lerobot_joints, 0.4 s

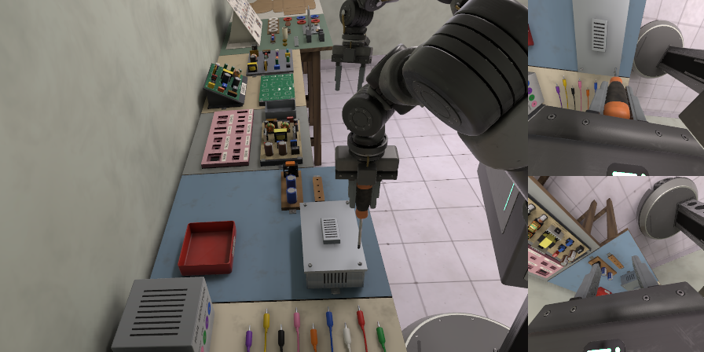R joints -33 125 40 100 -69 43 49, 478 -412 232, 4 34 -94, -99 12 0, 55. L joints 146 13 -120 123 -47 37 -62, 394 103 237, 0 -1 -100, -99 -14 0, 29. Torso joints 626. Camera 372 720 782, 27 -74 -61, -96 -27 -10
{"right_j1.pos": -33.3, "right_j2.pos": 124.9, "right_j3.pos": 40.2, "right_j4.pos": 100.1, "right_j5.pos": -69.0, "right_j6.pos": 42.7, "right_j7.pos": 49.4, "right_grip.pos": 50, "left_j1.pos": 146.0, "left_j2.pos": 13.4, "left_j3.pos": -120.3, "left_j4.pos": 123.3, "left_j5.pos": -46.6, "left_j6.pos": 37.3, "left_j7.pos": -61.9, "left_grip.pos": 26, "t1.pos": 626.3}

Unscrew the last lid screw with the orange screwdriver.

{"right_j1.pos": -33.4, "right_j2.pos": 124.9, "right_j3.pos": 40.2, "right_j4.pos": 100.1, "right_j5.pos": -69.0, "right_j6.pos": 42.6, "right_j7.pos": 49.5, "right_grip.pos": 50, "left_j1.pos": 147.6, "left_j2.pos": 15.4, "left_j3.pos": -124.2, "left_j4.pos": 126.7, "left_j5.pos": -44.2, "left_j6.pos": 35.6, "left_j7.pos": -113.1, "left_grip.pos": 0, "t1.pos": 626.8}
